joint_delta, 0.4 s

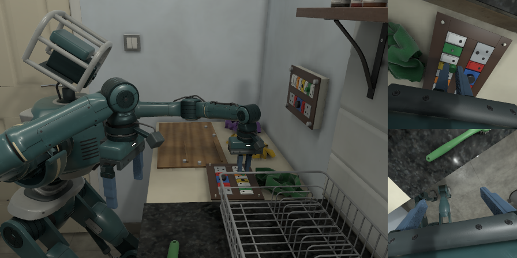R joints 131 61 -99 105 -63 111 -133, 382 -299 249, 0 0 -100, 0 -100 0, 110. L joints 91 21 -77 60 84 -102 -29, 588 153 92, -1 0 -100, -92 -39 1, 15. Torso joints 261. Base. Camera 684 -830 617, -25 90 -36, 96 28 2

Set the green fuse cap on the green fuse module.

L496448494435485518437485 B500500500
